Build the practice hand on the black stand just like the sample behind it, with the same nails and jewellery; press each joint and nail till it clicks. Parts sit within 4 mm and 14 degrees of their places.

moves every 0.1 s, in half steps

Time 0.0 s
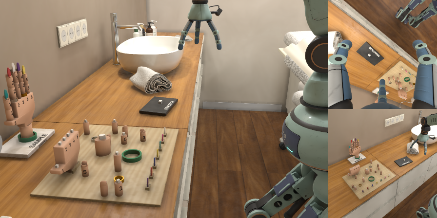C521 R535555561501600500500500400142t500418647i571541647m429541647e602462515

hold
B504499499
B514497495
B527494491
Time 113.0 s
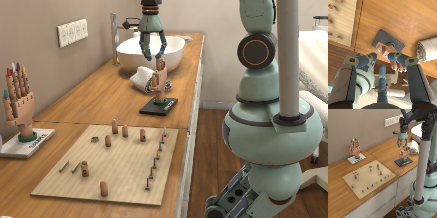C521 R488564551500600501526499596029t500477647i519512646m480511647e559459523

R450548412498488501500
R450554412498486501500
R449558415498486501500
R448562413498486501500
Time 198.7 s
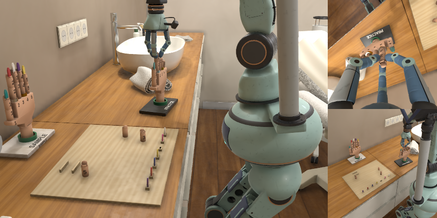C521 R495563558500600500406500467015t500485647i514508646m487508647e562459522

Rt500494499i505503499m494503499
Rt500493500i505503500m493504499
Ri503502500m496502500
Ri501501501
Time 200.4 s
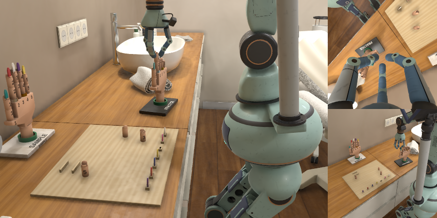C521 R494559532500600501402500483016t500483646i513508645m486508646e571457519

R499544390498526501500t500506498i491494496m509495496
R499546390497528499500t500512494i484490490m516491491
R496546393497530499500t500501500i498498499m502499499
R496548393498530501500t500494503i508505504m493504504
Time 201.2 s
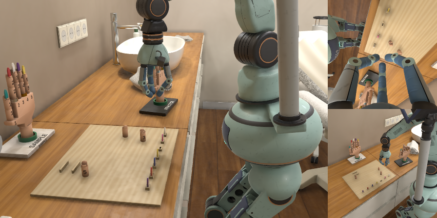C521 R493579485500600501404500527015t500484646i514507646m487507646e553461514

R499554394498530501500
R497554395496528502500
R497554395496528500500
R498554397497526499500
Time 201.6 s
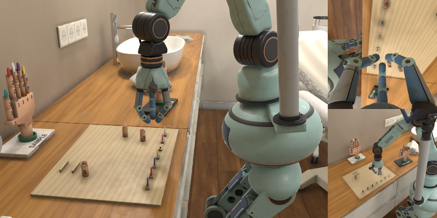C521 R492591462500600501412500547016t500484647i514508647m487508646e540467501

R498552401498522501500
R499548409498518501500
R500542422498514501500
R498536438498510501500
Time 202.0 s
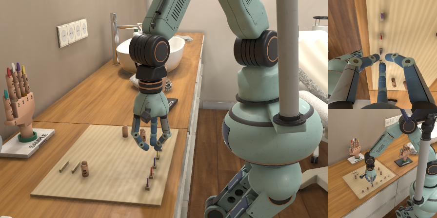C521 R492601442500600501419500559016t500484647i514508647m487508646e532476487

R498526455498506501500
R499516472498504501500
R499510483
hold
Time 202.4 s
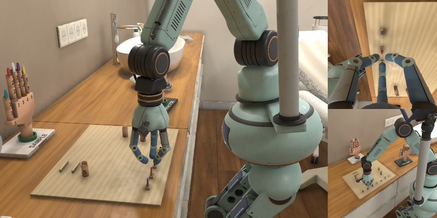C521 R492605435500600501421500562016t500484647i514508647m487508646e530480481

hold
hold
hold
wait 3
R500502500500502500500
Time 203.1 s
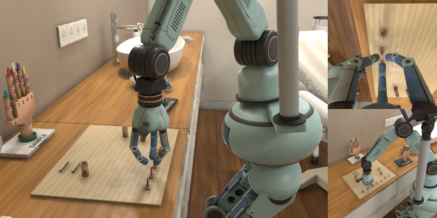C521 R492605434500600500421500562016t500484647i514508647m487508646e530480481

R499504498
R499508498
R501514497500502500500
R502518499
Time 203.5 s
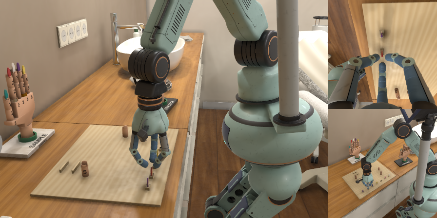C521 R492608434500600500422500563016t500484647i514508647m487508646e529481480

R500522500
R500518500
R500514500
hold
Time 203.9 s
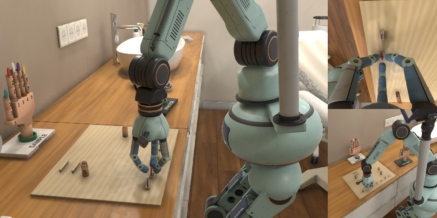C521 R492611434500600500422500563016t500484647i514508647m487508646e528483479

hold
Rt500505500i495497500m504498501
hold
Rt500505500i495497500m504498500
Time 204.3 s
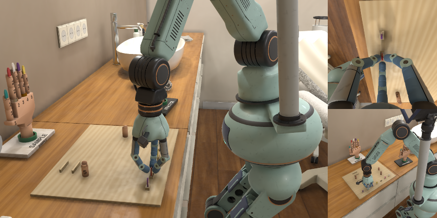C521 R492611434500600500422500563008t500488647i511506647m489506647e527483479

Rt500505500i495497500m506497500
Rt500505500i495497500m505497500
Rt500501500i499499500m505497500
Rt500503498i495497497m503498497
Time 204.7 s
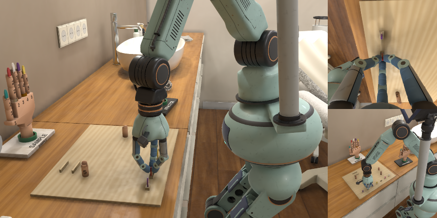C521 R492611434500600500422500563002t500490648i509505648m494504648e528483479

Rt500506496i491494494m507496495
Rt500506497i493495495m504498496
hold
hold
